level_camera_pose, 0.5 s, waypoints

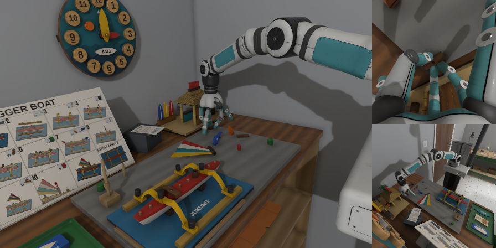R 93 397 1049, 0 100 0, -76 0 65, 14, tips 0 -16 147, 106 -34 135, 8 12 146, -8 12 146, -106 -34 135. Base. Camera 432, -2 35 94, 100 6 0
R523599512500600500424500565014t500500500i500500500m500500500r500500500l500500500 B500500500

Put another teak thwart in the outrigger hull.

R521580507500600500433500574001t500507496i490503506m498495497r502496498l504501503
